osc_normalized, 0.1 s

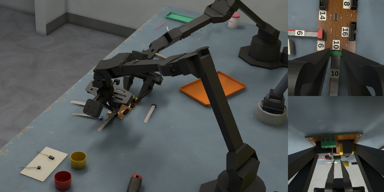R 475 92 18, 14 75 -64, -98 19 0, 46. L 497 207 26, -8 -37 -92, -98 19 1, 16. Camera 107 1370 857, 21 -82 -53, -95 -29 8

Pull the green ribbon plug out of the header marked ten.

[0.000, 0.000, 0.000, 0.000, 0.000, 0.000, -0.08, 0.004, -0.002, 0.005, 0.012, 0.037, 0.000, 0.83]
